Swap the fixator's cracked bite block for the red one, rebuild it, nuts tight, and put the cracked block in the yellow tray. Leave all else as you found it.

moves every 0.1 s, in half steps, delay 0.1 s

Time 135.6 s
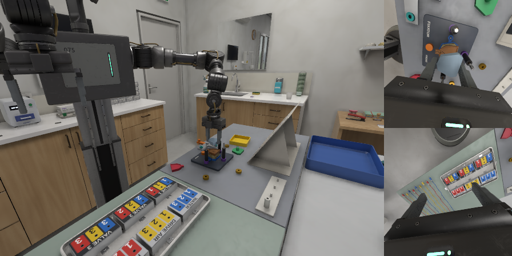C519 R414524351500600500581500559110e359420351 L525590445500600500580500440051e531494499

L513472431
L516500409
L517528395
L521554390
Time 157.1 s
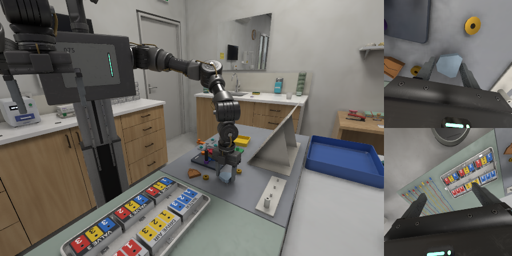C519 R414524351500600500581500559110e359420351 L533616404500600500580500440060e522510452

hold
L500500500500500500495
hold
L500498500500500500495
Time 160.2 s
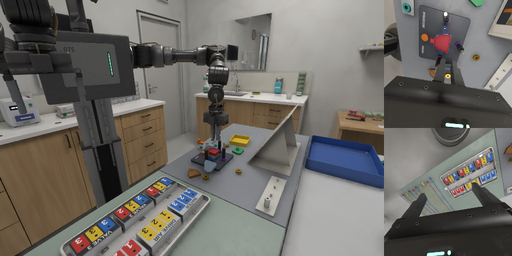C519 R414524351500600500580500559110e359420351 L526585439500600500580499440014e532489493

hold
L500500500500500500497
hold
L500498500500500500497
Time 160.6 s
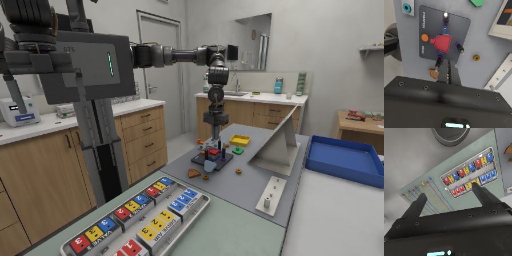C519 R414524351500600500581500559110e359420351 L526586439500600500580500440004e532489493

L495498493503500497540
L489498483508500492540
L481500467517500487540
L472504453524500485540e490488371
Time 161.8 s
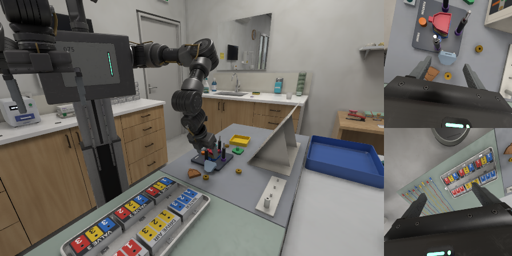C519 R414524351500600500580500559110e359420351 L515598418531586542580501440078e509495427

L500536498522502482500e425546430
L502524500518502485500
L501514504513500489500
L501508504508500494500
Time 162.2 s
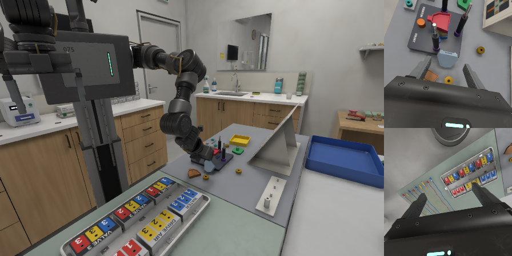C519 R414524351500600500581500559110e359420351 L515603418540575553580500440078e496504417

L502504502505500497500
hold
hold
hold
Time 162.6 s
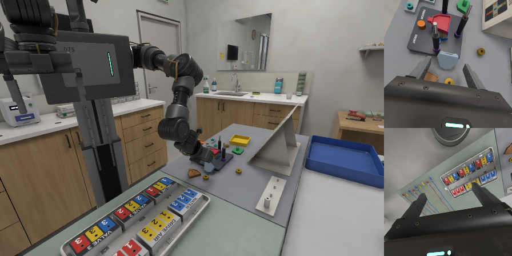C519 R414524351500600500580500559110e359420351 L515604418541573555580501440078e495506416

L505510507500500498500
L511520515503500497500
L516528522
L515530524
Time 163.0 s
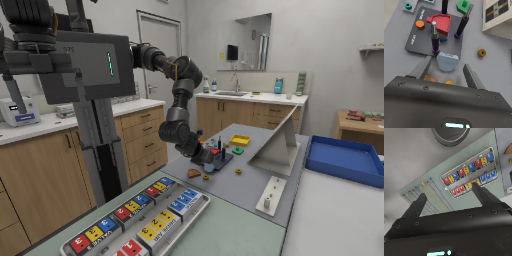C519 R414524351500600500581500559110e359420351 L517607421542572556580500440078e494509416

L516528522
L511520517500500500495
L506510510
L502504502
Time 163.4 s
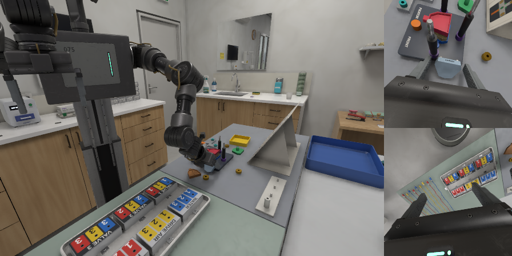C519 R414524351500600500581500559110e359420351 L519612424542572556580500440078e496512418

hold
L500500500500500500495
L500500500
L500500500500500500495
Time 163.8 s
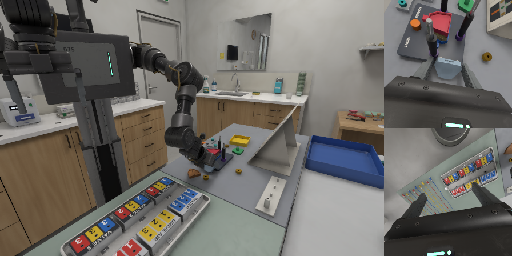C519 R414524351500600500581500559110e359420351 L519612424542572556580500440068e496512418

hold
L500500500500500500495
hold
L500500500500500500495
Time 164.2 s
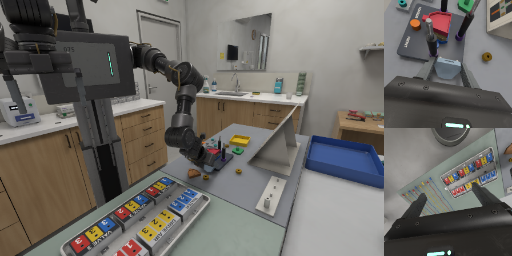C519 R414524351500600500581500559110e359420351 L519612424542572556580500440060e495512418

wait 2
L498494498500502500500
L497488495500506502500
L496478491498512508500
L495470487497518514500
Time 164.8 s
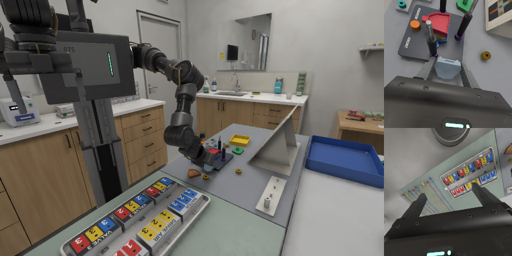C519 R414524351500600500581500559110e359420351 L519611424542572554578501437060e496511418

L493460486498524518500
L493454486498528520500
L495450487497530522500e531426517
L496452489497530524500
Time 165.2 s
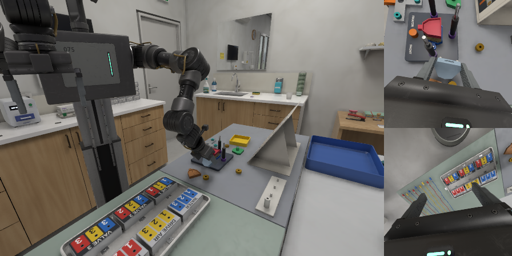C519 R414524351500600500581500559110e359420351 L518601420541580544562510422060e503496421

L497452493497532524500
L498456498497532522500
L502460502497530522500
L503462507497530522500e543464557
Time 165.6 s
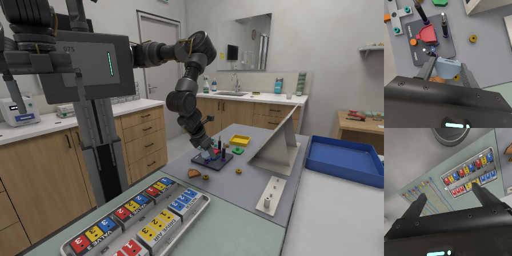C519 R414524351500600500581500559110e359420351 L517592419536587533541517410060e510484429

L504464511497530522500e548470568
L507468516497530522500
L508472518497530524500e541474573
L507478522497532524500e541488581
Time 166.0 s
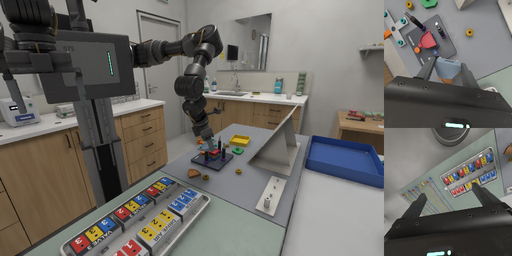C519 R414524351500600500581500559110e359419351 L518586422529592525520519404060e518479439

L510482527497532522500e537492580
L511484531497530522500e533498581
L513490536497530522500e533506591
L514496538497530522500
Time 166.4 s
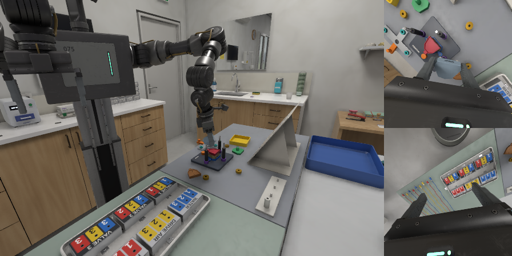C519 R414524351500600500581500559110e359419351 L520582427518597517495518402060e526476456

L516498540497532524500
L515502542497532524500e518514584
L515508544497532522500e515526581
L516512547497530522500e510522574
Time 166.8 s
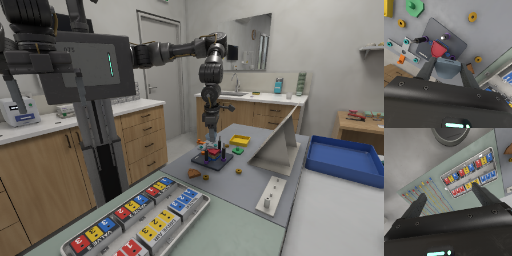C519 R414524351500600500581500559110e359420351 L524582437504599512467512407060e531480478

L515516544497530522500e506518563
L514514538497530522500e504522554
L508512528498528520500
L504506517498524516500
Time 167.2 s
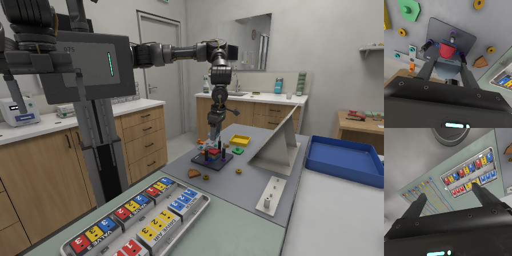C519 R414524351500600500580500559110e359420351 L527586445490599510447504416060e532484489

L500504508498516510500
L500502502499508506500
hold
hold
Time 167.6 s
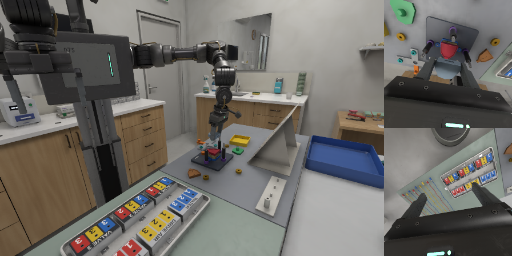C519 R414524351500600500581500559110e359420351 L527586446486598510440500420060e532485490

hold
L500512502
L498528502500502500500
L498546500498502498500
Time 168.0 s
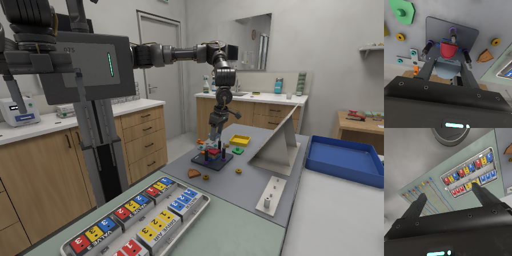C519 R414524351500600500581500559110e359420351 L527588446486598510440500420060e532485490

L500556500
L500560500
L500554500
L500540500
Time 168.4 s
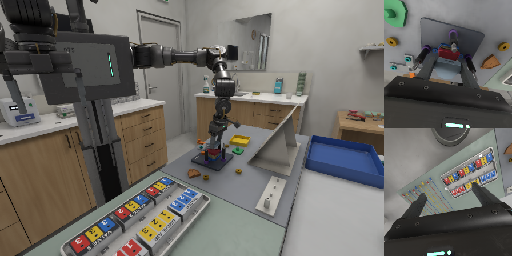C519 R414524351500600500581500559110e359420351 L527599446487599510439500421060e532491487

L500526500
L498512500
L498506500
hold
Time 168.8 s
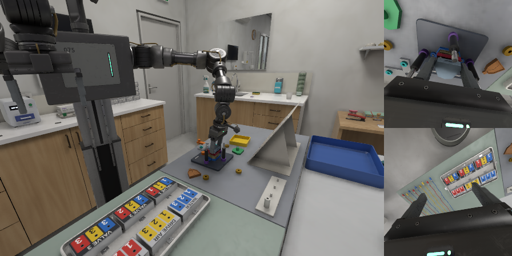C519 R414524351500600500581500559110e359420351 L527604446487599510439500420060e532495485

hold
hold
L500504502500500500511
hold
hold
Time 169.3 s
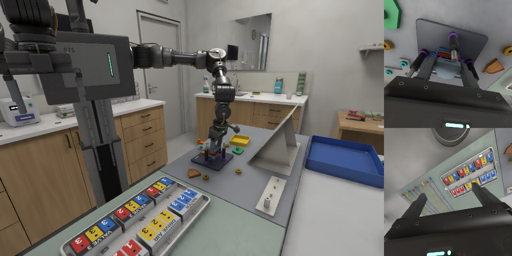C519 R414524351500600500580500559110e359420351 L527605446487599510439500421070e532496485

hold
L500496500
L500490500498500500500
L500482498497500497500
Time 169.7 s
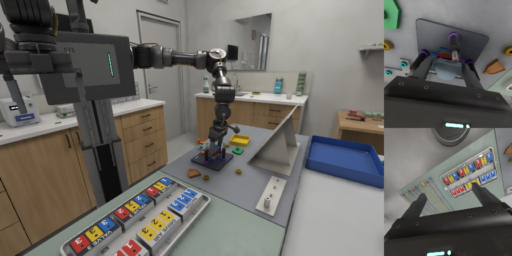C519 R414524351500600500581500559110e359420351 L527605446487599510439500421071e532495486

L500476500
L500472500498500498500
L500470498497500495500
L502472498497504495507
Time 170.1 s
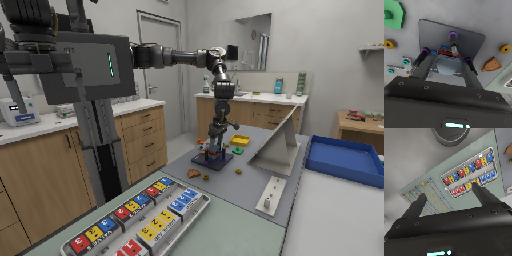C519 R414524351500600500581500559110e359420351 L527600446489599508439500421071e532492489

L513476499497518497500
L527482500494536501500
L547488502494558501500
L563498510492576500500
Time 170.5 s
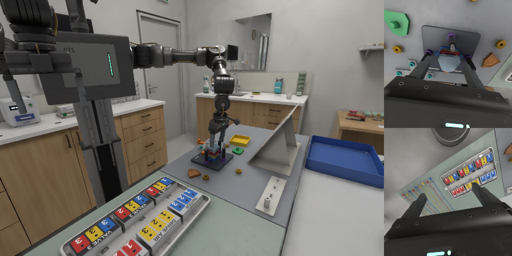C519 R414524351500600500581500559110e359420351 L530595446492599506429498429078e532490491

L582506520492584500500e499506512
L593514535492584500500e500518518
L591528553494586501500e498522520
L581540567494588499500e496526526
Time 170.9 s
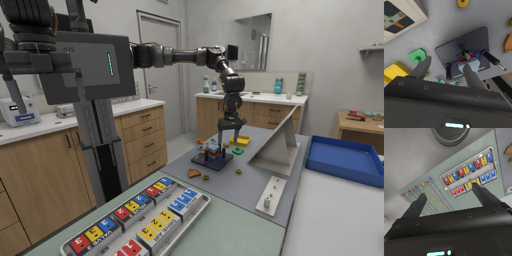C519 R414524351500600500581500559110e359419351 L548597451494600504401495486078e532492494

L560544569492586498500e497526530
L543542565494584499500e495526530
L527534551495568497500
L519526535495548495500
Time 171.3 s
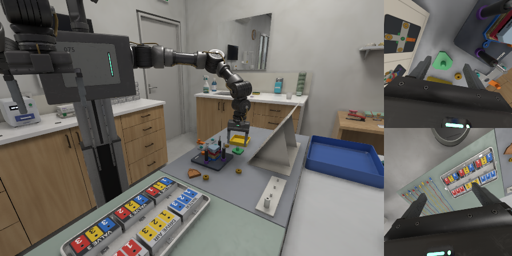C519 R414524351500600500580500559110e359420351 L560606465497600503411496545078e531497500

L510516521497528495500
L504510511499514496500
hold
hold
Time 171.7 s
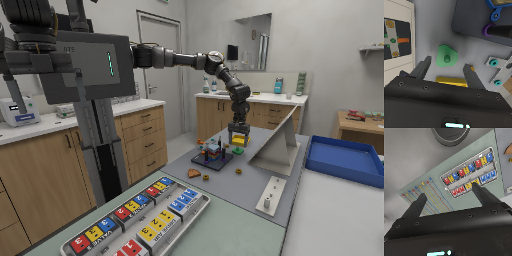C519 R414524351500600500581500559110e359420351 L562609469500600501420500561078e531498502

hold
hold
L500514500
L502528500
L502538500
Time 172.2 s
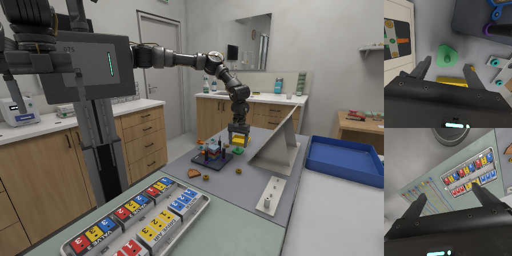C519 R414524351500600500580500559110e359420351 L562611469500600501420500560078e531499501

L500538500
L498530500
L500518500498500500495
L500508500
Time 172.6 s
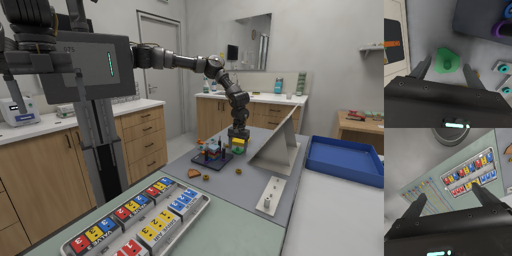C519 R414524351500600500580500559110e359420351 L562618469500600501420500560078e530503498

L498504500
L498502500500500500495
L500500500
L500500500500500500495
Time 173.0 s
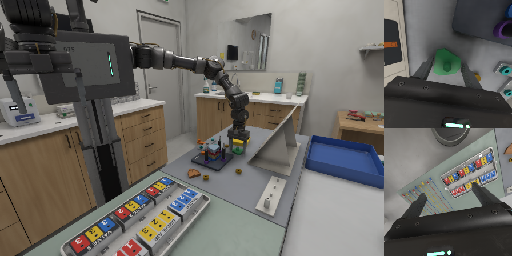C519 R414524351500600500581500559110e359420351 L562619469500600500420500560068e530504498

hold
L500498500500500500495
hold
L500500500500500500495
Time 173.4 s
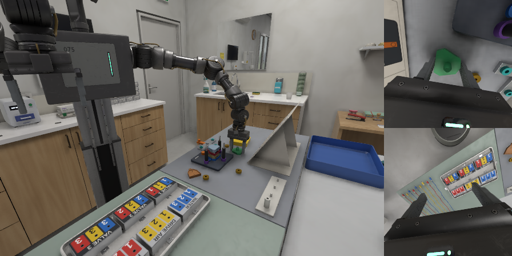C519 R414524351500600500581500559110e359420351 L562619469500600500420500560059e530504498

L500500500
hold
hold
hold
L500490500
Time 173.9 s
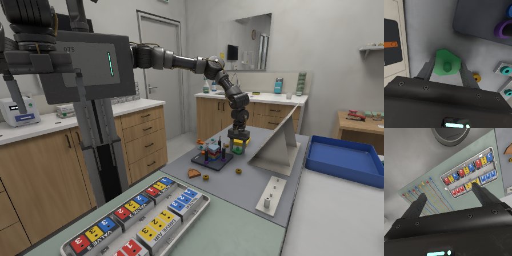C519 R414524351500600500581500559110e359420351 L562619469500600500420500560059e530504498

L498480498
L494464490
L486448478
L474434459
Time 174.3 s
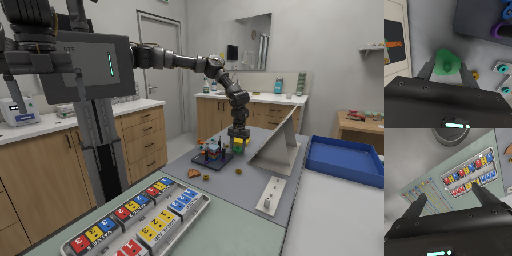C519 R414524351500600500581500559110e359420351 L562614468500600500420500560059e531499500

L459426444
L441422435
L425424432
L408430443e504464493
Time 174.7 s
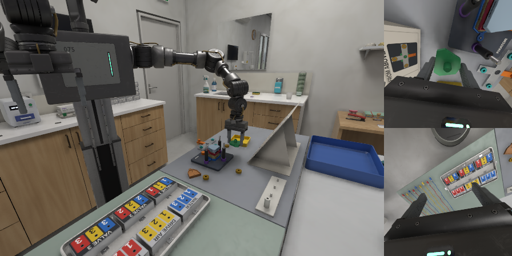C519 R414524351500600500581500559110e359420351 L554600458500600500420500560059e531493501

L401442457
L405460475
L418478490
L441492497
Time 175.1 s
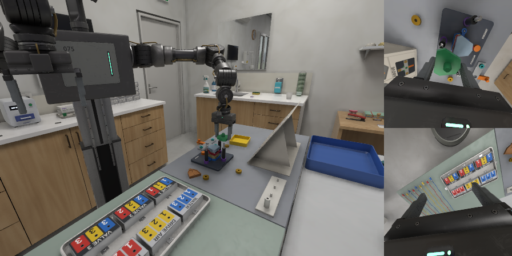C519 R414524351500600500581500559110e359419351 L535588448501600500420501560059e531488501

L459502501
L475506501
L487506501
hold
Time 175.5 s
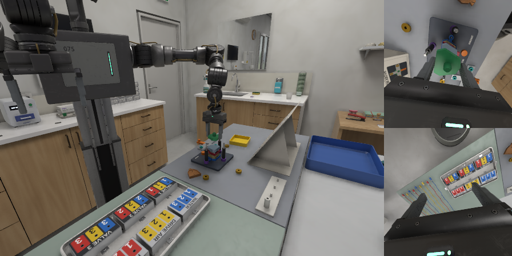C519 R414524351500600500580500559110e359419351 L525587448500600500420500560059e531488500

L498502500
L498500500
hold
hold
hold
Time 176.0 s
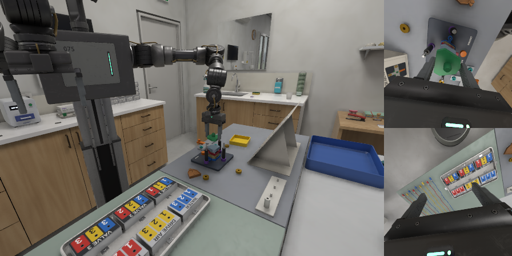C519 R414524351500600500581500559110e359419351 L525588448500600500420500560059e531488500

L500504500
L500508500
L500516500
L500526500
L500540500500498500500
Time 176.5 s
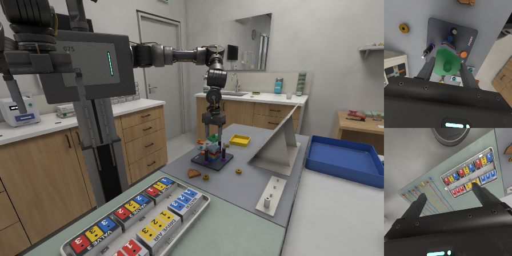C519 R414524351500600500581500559110e359419351 L525590448500600500420500560059e531490499

L498548500
L500542500
L500530500
L500518500
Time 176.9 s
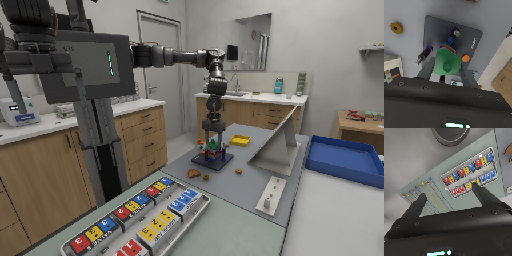C519 R414524351500600500581500559110e359419351 L525599448500600500420500560059e531494497

L498508500
hold
hold
L500502500
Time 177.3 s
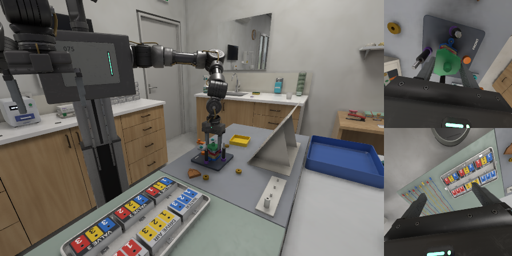C519 R414524351500600500581500559110e359419351 L525601448500600500420500560059e531495497

hold
L500502500500500500513
hold
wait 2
L500498500
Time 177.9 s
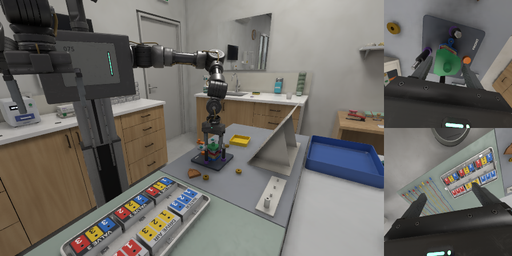C519 R414524351500600500581500559110e359419351 L525601448500600500420500560072e531495496

L500490500
L500480500e502484502
L500466500
L498456500
